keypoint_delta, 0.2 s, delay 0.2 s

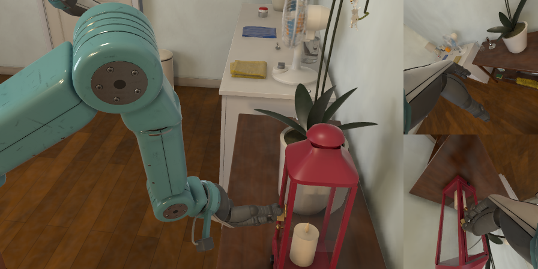R 139 508 548, 100 0 9, -5 83 55, 0, tips 18 40 124, 24 55 126, 6 48 123. L -211 293 806, 0 100 0, -65 0 -76, 96, tips 15 12 123, 21 -106 124, 4 -106 125. Camera 713, 0 52 85, 100 0 0

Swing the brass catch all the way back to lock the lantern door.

R500503501498495513500502490t498520492i497485494m500498499 L500500500
